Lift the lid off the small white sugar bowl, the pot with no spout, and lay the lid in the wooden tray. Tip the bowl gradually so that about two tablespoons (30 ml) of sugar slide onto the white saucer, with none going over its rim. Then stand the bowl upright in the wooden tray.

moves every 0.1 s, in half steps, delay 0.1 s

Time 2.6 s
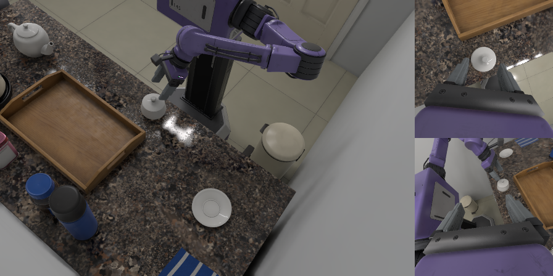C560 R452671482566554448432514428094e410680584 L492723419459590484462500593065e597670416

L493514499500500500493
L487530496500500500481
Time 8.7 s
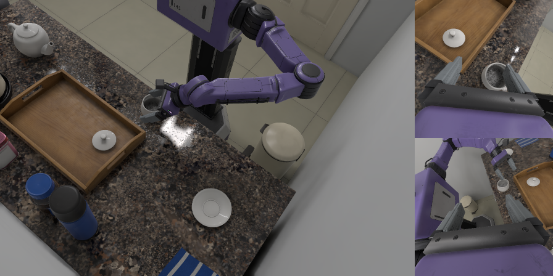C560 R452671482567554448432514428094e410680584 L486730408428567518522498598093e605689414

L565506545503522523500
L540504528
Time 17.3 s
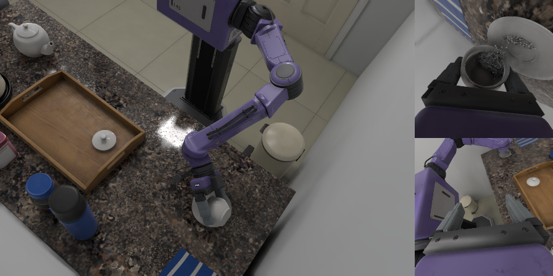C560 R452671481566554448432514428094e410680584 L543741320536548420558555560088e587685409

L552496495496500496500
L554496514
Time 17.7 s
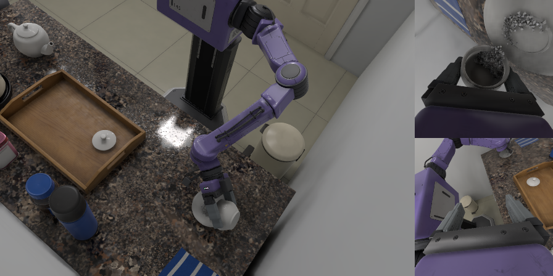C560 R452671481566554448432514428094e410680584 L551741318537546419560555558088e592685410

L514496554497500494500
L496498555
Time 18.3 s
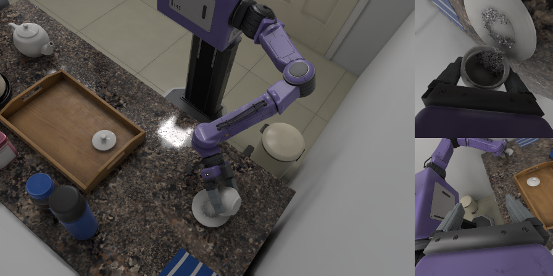C560 R452671482566554448432514428094e410680584 L550740328538543418562554557088e597684412

L445496490496500496500
L452496475
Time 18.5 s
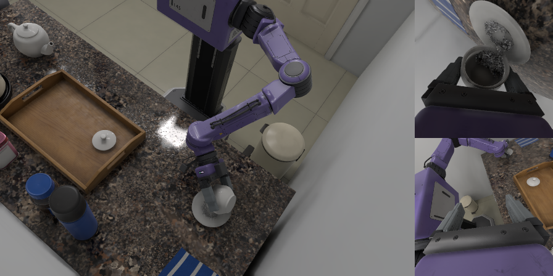C560 R452671482566554448432514428094e410680584 L547740329539542418563553557088e594684411

L464496459497500497500
L481496451497500497500
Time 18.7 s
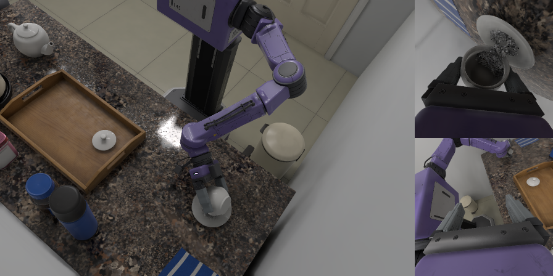C560 R452671481566554448432514428094e410680584 L543740327539541418563553556088e589683409

L501496448497500494500
L519496452
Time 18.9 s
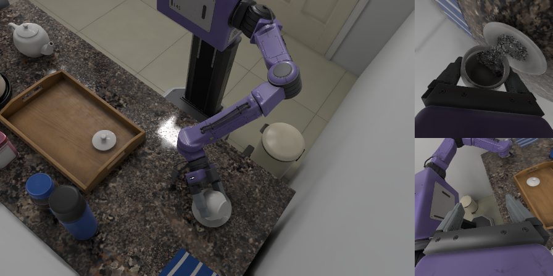C560 R452671481566554448432514428094e410680584 L541740323540540418563553556088e586684409

L537494463497500494500
L547494476
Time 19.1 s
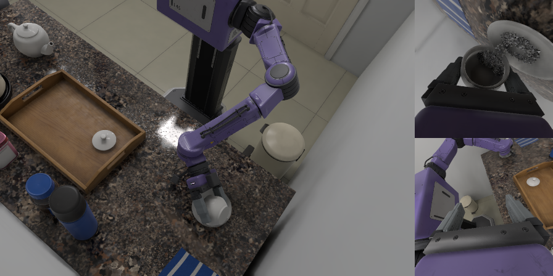C560 R452671481566554448432514428094e410680584 L542740319540539417564552556088e584685408

L552496495496500496500
L551496514e552500512
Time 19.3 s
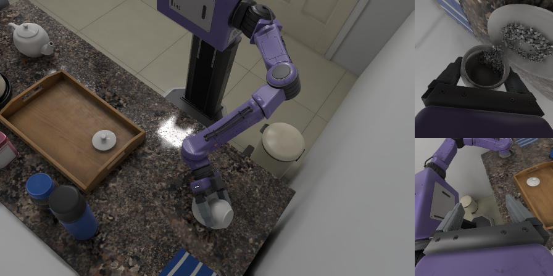C560 R452671481566554448432514428094e410680584 L546740317541538417565552556088e585685408

L544496532496500496500e554500514
L533496546
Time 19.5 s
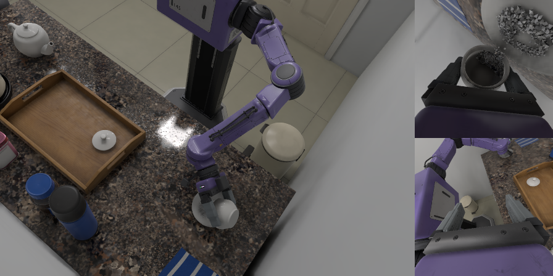C560 R452671481566554448432514428094e410680584 L550739318541537417565552555088e588685409

L514496554497500494500
L498496554
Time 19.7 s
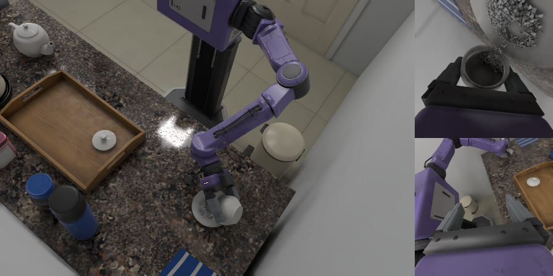C560 R452671481566554448432514428094e410680584 L552739322541536416566552554088e593685410

L476498547497500494500
L461496534
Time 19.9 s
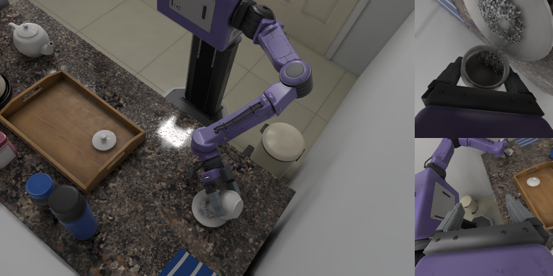C560 R452671481566554448432514428094e410680584 L552739326541535416566551554088e595684411

L453498516496500496500
L453496499496500496500
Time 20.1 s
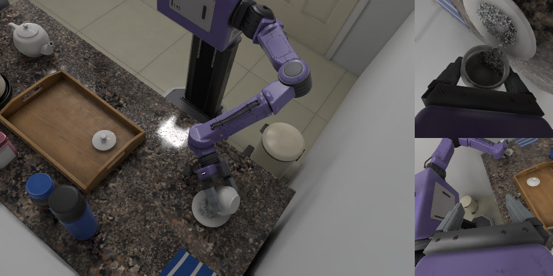C560 R452671482566554448432514428094e410680584 L549739328542534416567551554088e594684411

L462498485
L473498476499500496500
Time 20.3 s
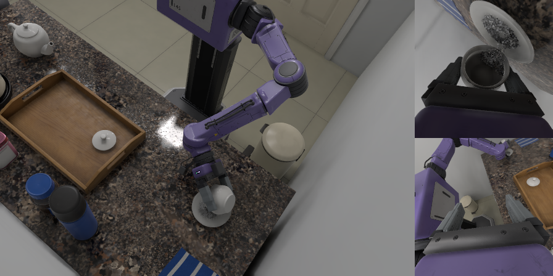C560 R452671482566554448432514428094e410680584 L547739329542533415567551553088e590683410

L487496473499500496500
L498496473499500496500
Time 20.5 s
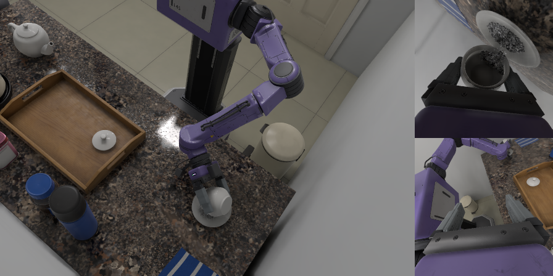C560 R452671481566554448432514428094e410680584 L544739326543532415568550553088e587683409

L503498483497500497500
L504498490
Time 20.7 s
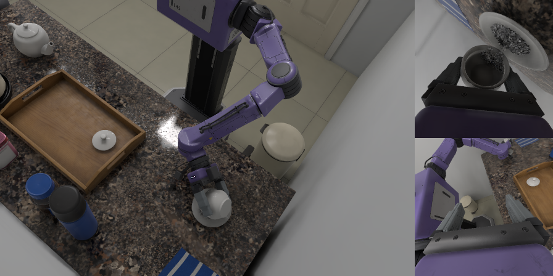C560 R452671481566554448432514428094e410680584 L544739324543531415569550553088e585684409

hold
hold
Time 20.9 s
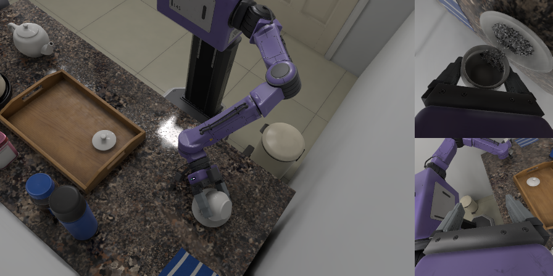C560 R452671481566554448432514428094e410680584 L544739323543530415569550553088e584684408

hold
hold
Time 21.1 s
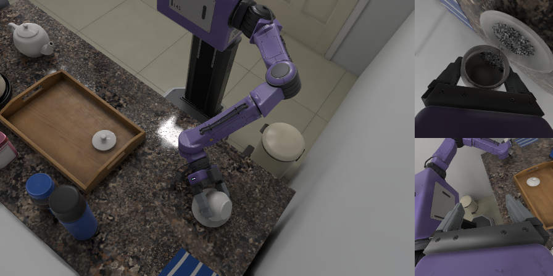C560 R452671481566554448432514428094e410680584 L544739323543530415569550553088e584684408

hold
hold
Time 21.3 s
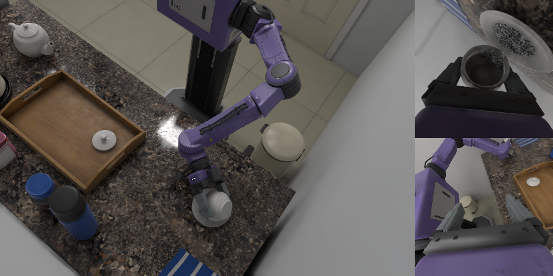C560 R452671481566554448432514428094e410680584 L544739323543530415569550553088e584684408

hold
hold
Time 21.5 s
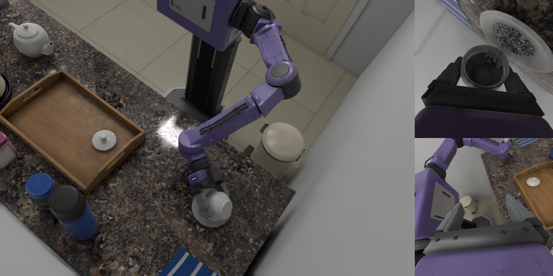C560 R452671481566554448432514428094e410680584 L544739323543530415569550553088e584684408

hold
hold
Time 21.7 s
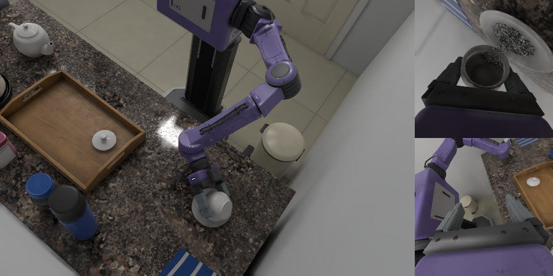C560 R452671481566554448432514428094e410680584 L544739323543530415569550553088e585684408

hold
hold
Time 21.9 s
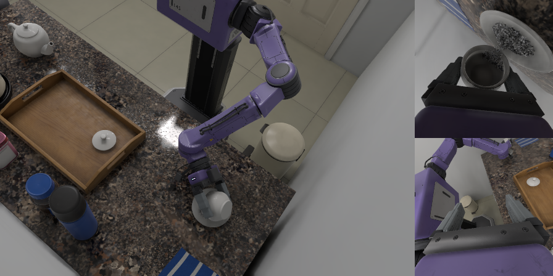C560 R452671481566554448432514428094e410680584 L544739323543530415569550553088e585684408

hold
hold
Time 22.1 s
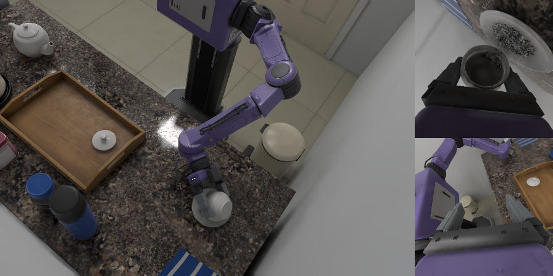C560 R452671481566554448432514428094e410680584 L544739323543530415569550553088e585684408

hold
hold
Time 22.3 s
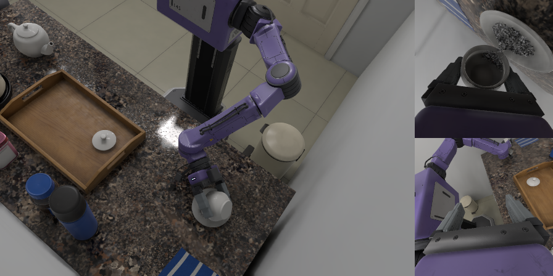C560 R452671481566554448432514428094e410680584 L544739323543530415569550553088e585684408

hold
hold
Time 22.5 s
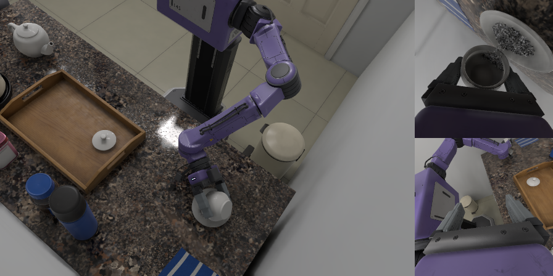C560 R452671481566554448432514428094e410680584 L544739323543530415569550553088e585684408

hold
hold
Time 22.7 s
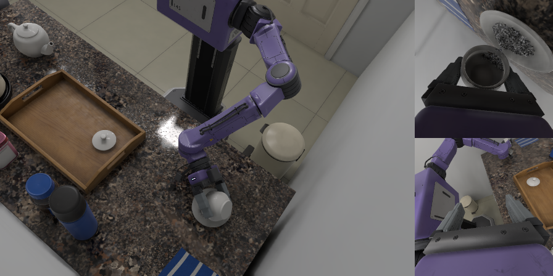C560 R452671481566554448432514428094e410680584 L544739323543530415569550553088e585684408

hold
hold
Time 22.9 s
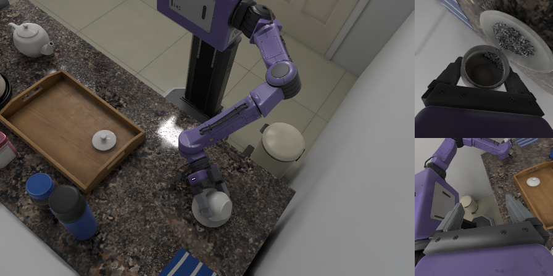C560 R452671481566554448432514428094e410680584 L544739323543530415569550553088e585684408

L504498501504500507500
L509498503510500515500
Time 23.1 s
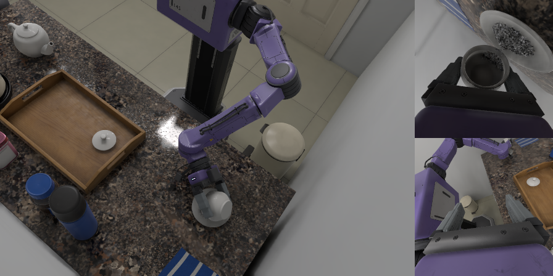C560 R452671481566554448432514428094e410680584 L544739323543530415569550553088e585684408

L514498503517500525500
L518498504523500534500
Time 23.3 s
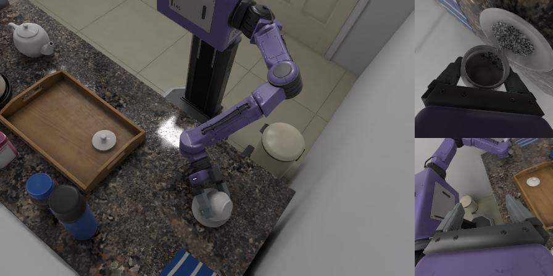C560 R452671481566554448432514428094e410680584 L545739323542534416567551554088e586684409

L521498507526500539500
L524498507527500544500
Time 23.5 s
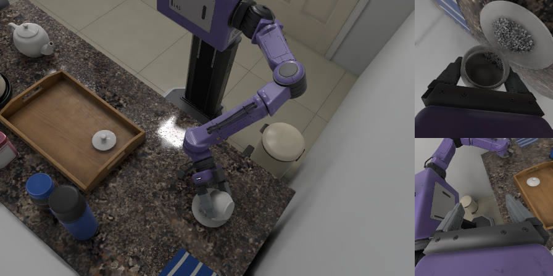C560 R452671481566554448432514428094e410680584 L546739324540540418563553557088e590684410

L523496508529500545500
L520496508529500545500
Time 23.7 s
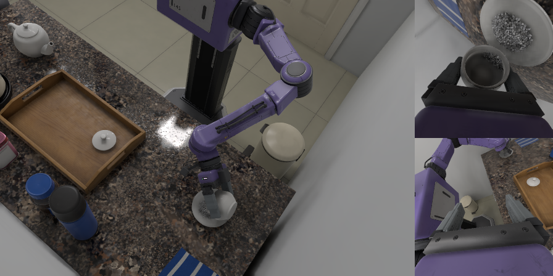C560 R452671481567554448432514428094e410680584 L547739324535551421557555561088e595684411

L503492514529500545500
L480488523527498546500
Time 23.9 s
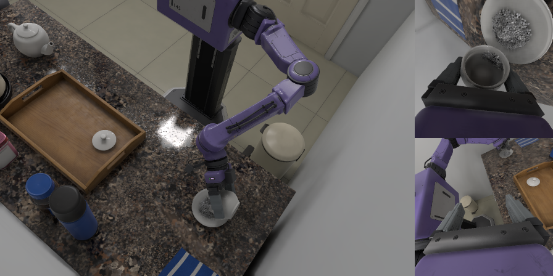C560 R452671481567554448432514428094e410680584 L550739325527563427549557566088e600685413

L441480537524496547500
L406472550520492545500e490498496
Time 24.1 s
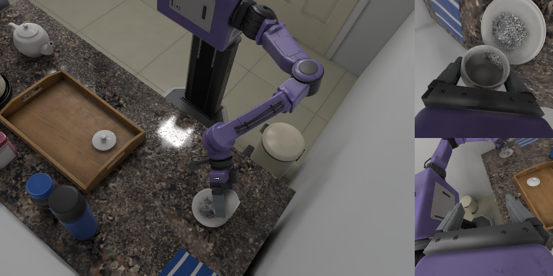C560 R452671481566554448432514428094e410680584 L549738326521569430543557569088e603685414

L376468560517492542500e466492486
L363466565516490541500
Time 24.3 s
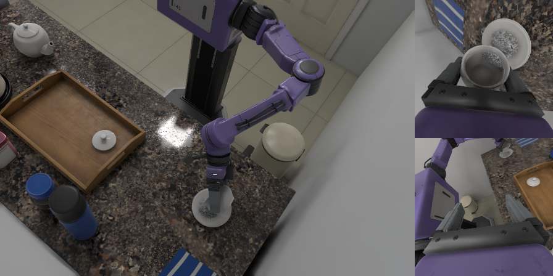C560 R452671481566554448432514428094e410680584 L541736330511576436533558574088e603685414

L358466567516490541500
L356466566514488542500
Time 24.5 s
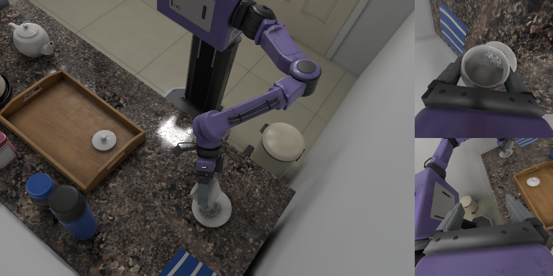C560 R452671482566554448432514428094e410680584 L533734334506579438527558577088e600684413

L355468567514488542500
L355470567514490540500
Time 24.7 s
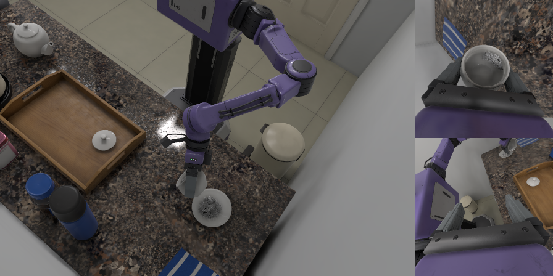C560 R452671481566554448432514428094e410680584 L519731340497582442516557581088e596683412

L353474569514490540500
L352478570516490541500
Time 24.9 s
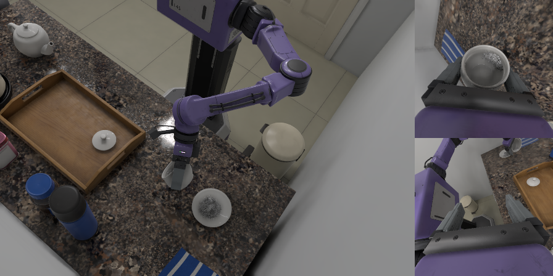C560 R452671481566554448432514428094e410680584 L508729345490583445507555583088e591682410

L351482569514490542500e432512486
L351484569514490542500
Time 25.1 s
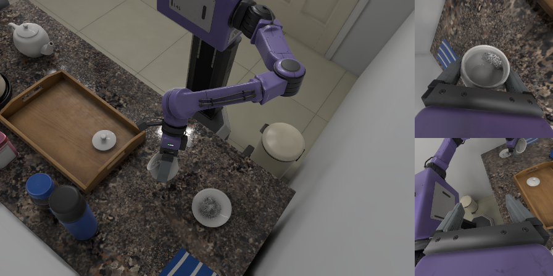C560 R452671481566554448432514428094e410680584 L497727350483584448499552585088e586681409

L352488567514490542500
L352492567514490542500
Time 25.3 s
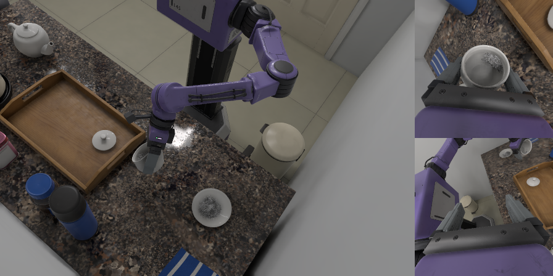C560 R452671482566554448432514428094e410680584 L489727354477584451493549587088e581682408

L352494567514488542500
L349496567514488542500
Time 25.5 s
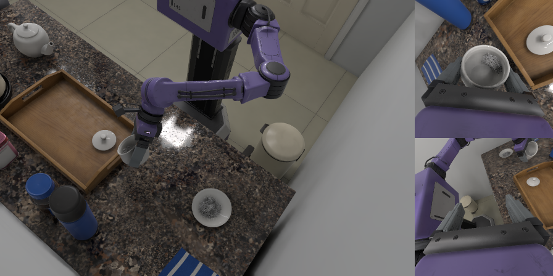C560 R452671481566554448432514428094e410680584 L474726360467582454484543589088e575684408

L349496567514488542500
L349498567514490542500
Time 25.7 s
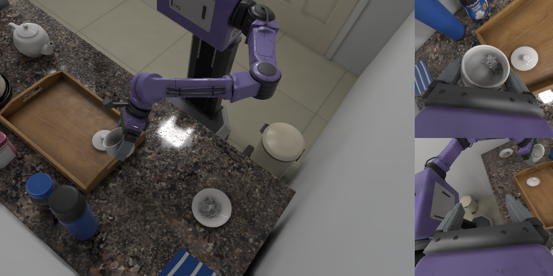C560 R452671481566554448432514428094e410680584 L466726364462581455478539589088e569685407

L352498567514490542500e414540513
L352500567514490542500
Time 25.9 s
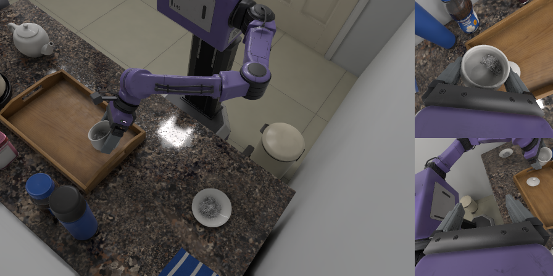C560 R452671482566554448432514428094e410680584 L452726371453577458470531590088e562687408

L353500566514490542500
L352500565513488544500
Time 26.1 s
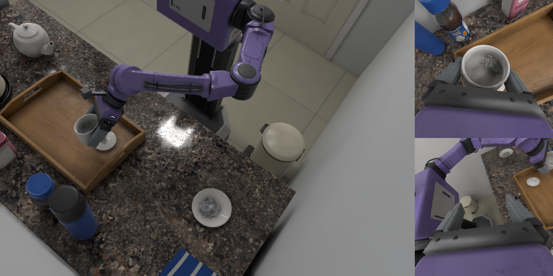C560 R452671481566554448432514428094e410680584 L440726376446574460464523590088e555690409

L353504566512488542500
L358514565513490541500
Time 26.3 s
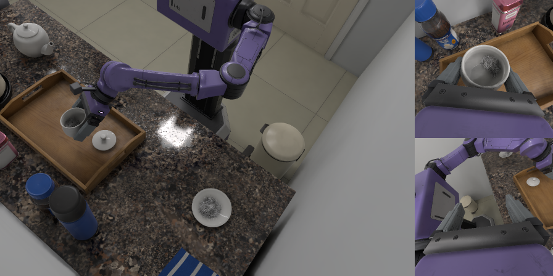C560 R452671481566554448432514428094e410680584 L432726379441570460461518590088e548693411

L376544557510492535500
L403576544509494528500
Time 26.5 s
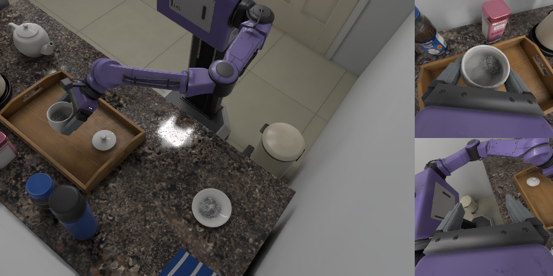C560 R452671482566554448432514428094e410680584 L418727386433564461455508589088e540696415

L438600529506494520500
L469608514
